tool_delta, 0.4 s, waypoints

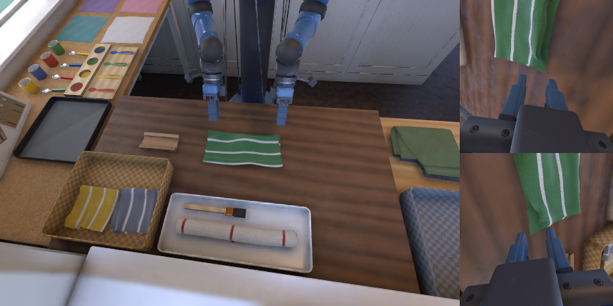R -100 650 521, -5 86 -50, -11 -50 -86, 30. L 140 650 491, -5 86 -51, 11 51 85, 31. Base. Camera 1540, -6 87 49, 100 6 0

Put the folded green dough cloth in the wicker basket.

R494518488509500498505 L493485486491500499499 B500500500
